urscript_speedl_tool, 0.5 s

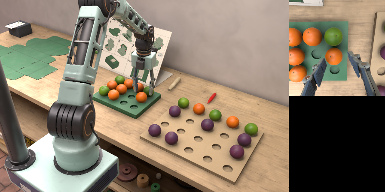R -1 747 1157, 0 100 0, 94 0 -35, 62. Base. Camera 842, 0 56 83, 100 0 0

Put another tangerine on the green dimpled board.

speedl(in_tool([0.010, 0.182, -0.053, 0.00, -0.01, 0.55]), a=5)
rq_move(132)
set_base([0.000, 0.000, 0.000])
